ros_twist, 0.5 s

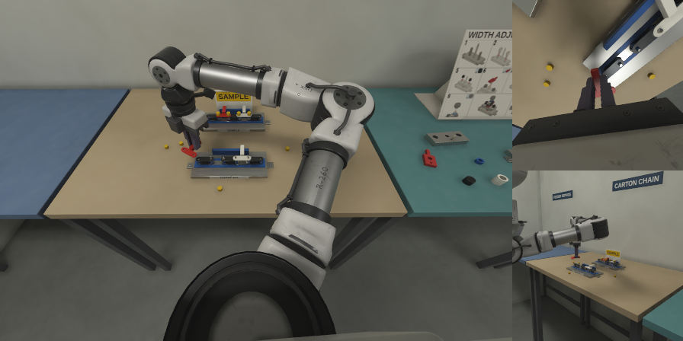R 695 154 82, 0 1 -100, -58 -81 -1, 11. Camera 245 -5 505, 62 -4 -78, -6 -100 0

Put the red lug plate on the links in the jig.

twist: {linear: {x: 0.008, y: -0.108, z: -0.010}, angular: {x: -0.01, y: 0.00, z: 0.99}}
gripper: {position: 0.000}
